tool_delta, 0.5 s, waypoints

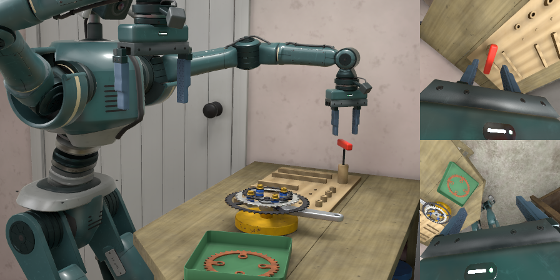R -90 133 996, 0 100 1, -75 0 -67, 110. L 398 318 1741, 2 100 0, -98 2 -21, 50. Base. Camera 1339, 0 20 98, 100 -1 0

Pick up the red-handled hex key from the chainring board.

R499500500499500499500 L499499504498500505500 B499500500
